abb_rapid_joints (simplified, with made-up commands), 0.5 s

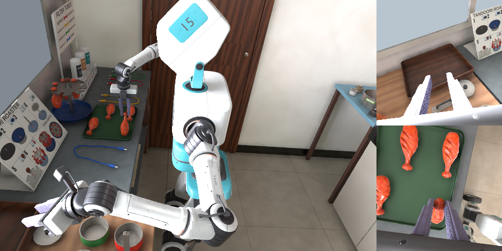R joints 110 61 -114 118 -87 84 -38, 397 -297 927, 0 -8 -100, -100 -5 1, 25. L joints 115 100 -93 98 -74 62 -21, 494 517 1127, 76 -24 -60, -30 -95 -1, 35. Torso joints 362. Base. Camera 161 998 1793, -7 -81 -58, -100 1 10
T_ROB_R: MoveAbsJ [109.8,61.1,-114.0,117.8,-87.3,83.8,-38.2], v10, fine, tool0;
T_ROB_R: g_MoveTo 24.5;
T_ROB_L: MoveAbsJ [115.5,99.9,-93.5,98.2,-74.0,61.8,-20.5], v10, fine, tool0;
T_ROB_L: g_MoveTo 35.2;
Set_torso [362.2];
Set_base [0.0,0.0,0.0];

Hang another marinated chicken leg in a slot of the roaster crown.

T_ROB_R: MoveAbsJ [112.3,43.9,-116.4,118.4,-90.3,96.7,-22.4], v150, fine, tool0;
T_ROB_R: g_MoveTo 22.1;
T_ROB_L: MoveAbsJ [115.5,100.0,-93.5,98.2,-73.9,61.7,-20.6], v10, fine, tool0;
